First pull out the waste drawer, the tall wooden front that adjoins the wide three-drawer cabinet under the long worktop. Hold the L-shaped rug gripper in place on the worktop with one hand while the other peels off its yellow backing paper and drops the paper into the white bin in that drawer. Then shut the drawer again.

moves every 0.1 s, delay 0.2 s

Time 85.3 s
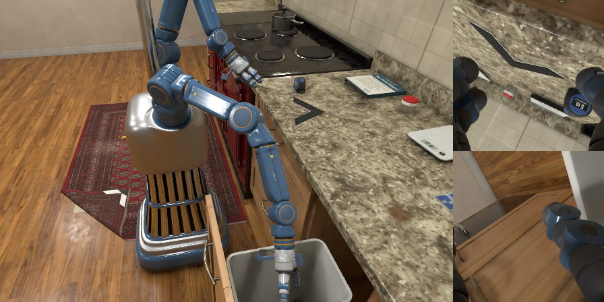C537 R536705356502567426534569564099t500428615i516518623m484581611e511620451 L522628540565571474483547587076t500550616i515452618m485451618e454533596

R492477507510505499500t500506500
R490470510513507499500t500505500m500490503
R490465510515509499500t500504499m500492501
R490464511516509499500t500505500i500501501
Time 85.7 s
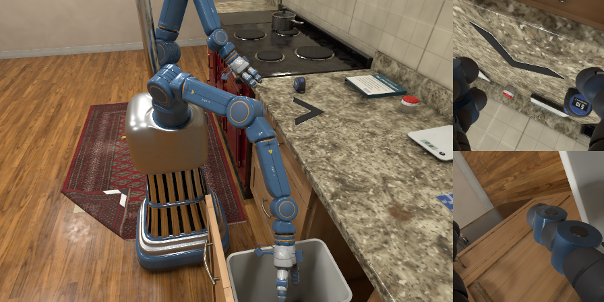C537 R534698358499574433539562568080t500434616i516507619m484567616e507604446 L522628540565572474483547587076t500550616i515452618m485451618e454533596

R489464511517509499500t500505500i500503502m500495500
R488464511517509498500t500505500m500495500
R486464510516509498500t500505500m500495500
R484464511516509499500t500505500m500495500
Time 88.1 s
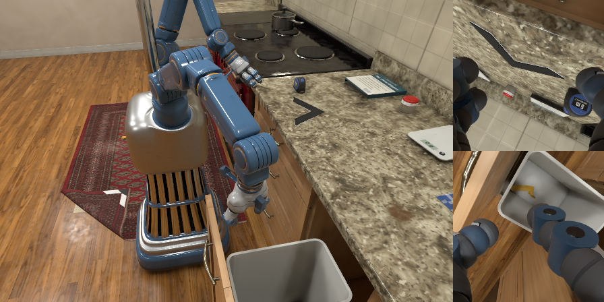C537 R504641375494598516576494564033t500465616i516508620m484534617e472570432 L522628540565571474483547587076t500550616i515452618m485451618e454533596

Rt500505500m500495500
Rt500505500m500495500
Rt500505500m500495500
Rt500505500m500495500
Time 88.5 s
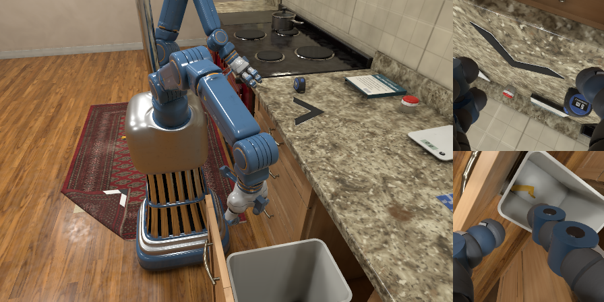C537 R504641375494598516576494564025t500471616i516508620m484529617e472570432 L522628540565571474483547587076t500550616i515452618m485451618e454533596

Rt500505500m500495500
Rt500505500m500495500
Rt500505500m500495500
Rt500505500m500495500
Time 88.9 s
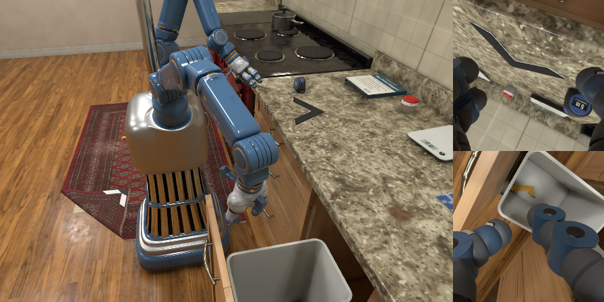C537 R504641375494598516576494564017t500476616i516508620m484524617e472570432 L522628540565571474483547587076t500550616i515452618m485451618e454533596

Rt500505500m500495500
Rt500505500m500495500
Rt500505500m500494500
Rt500506500m500494500
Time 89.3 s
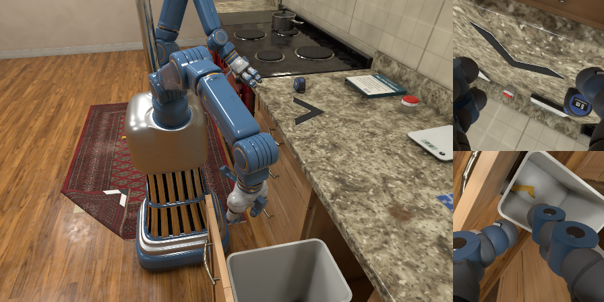C537 R504641375494598516576494564010t500481616i516508620m484520618e472570432 L522628540565571474483547587076t500550616i515452618m485451618e454533596

Rt500506500m500493502
Rt500506500m500493502
R497500500500501499500t500506500m500492501
R490500498501503495500m500493499
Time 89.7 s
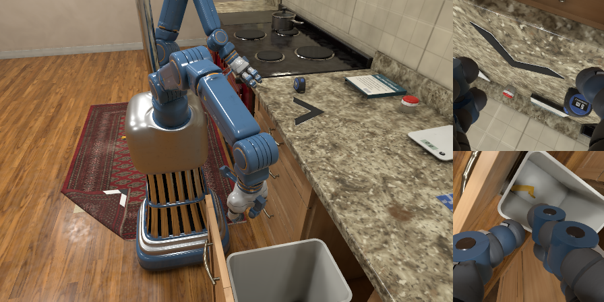C537 R504641375494598516576494564001t500487616i516508620m484514619e472570432 L522628540565571474483547587076t500550616i515452618m485451618e454533596

R482499496502505492500t500502499i500499500m500496499
R474499494503507489500t500508495i500493497m500491496
R469500493504508487500t500515489i500486492m500485492
R468500492504509486500t500520482i500480486m500480486
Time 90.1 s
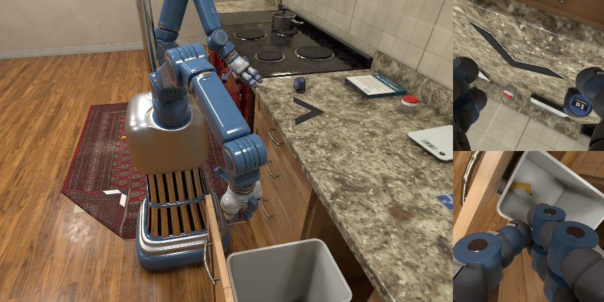C537 R499641374503598518579486560000t500492616i516508620m484509620e465566432 L522628540565572474483547587076t500550616i515452618m485451618e454533596

R468500493503509486500t500508494i499490494m501491495
R468499493503509486500t500494504i498503502m502503502
R468500493504509486500
R470502493504509486500i498506503
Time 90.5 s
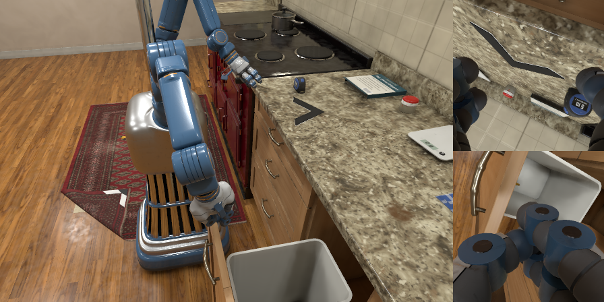C537 R485641371526594521581467548000t500500611i518500615m482500616e453564430 L522628540565572474483547587076t500550616i515452618m485451618e454533596

R472504494504509486500
R474507495504509486500t500496502i498503501m502503501
R477510495503509486500
R481515496503510486500
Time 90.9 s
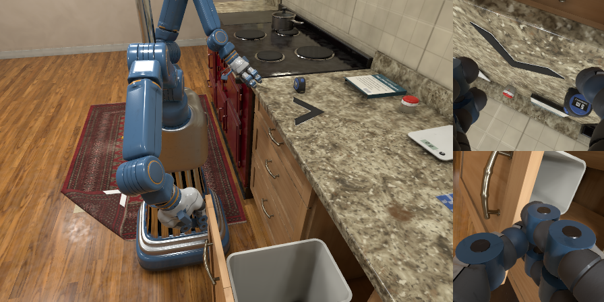C537 R472643368548585521578448535000t500495615i518504617m482504618e443566428 L522628540565572474483547587076t500550616i515452618m485451618e454533596

R485520497504509486500i498503501
R489526498504509486500t500498501
R494531498503509486500m502503501
R499536500503509486500i497503501
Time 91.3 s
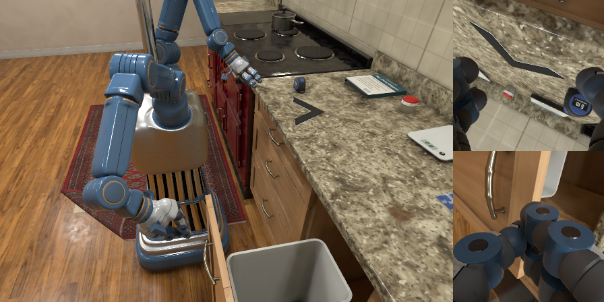C537 R464650367568572516568430521000t500494615i518503617m482503617e434574424 L522628540565571474483547587076t500550616i515452618m485451618e454533596

R503540501504509486500
R504543502504509487500
R504542501503509487500
R505537501503508488500t500499501
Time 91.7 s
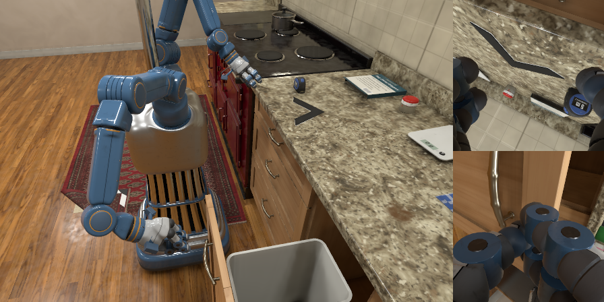C537 R464667367583555509554416509000t500493615i517503617m482503617e426589419 L522628540565571474483547587076t500550616i515452618m485451618e454533596

R506530501502507491500
R513520501
R521512502500501499500
R529507503500500499500
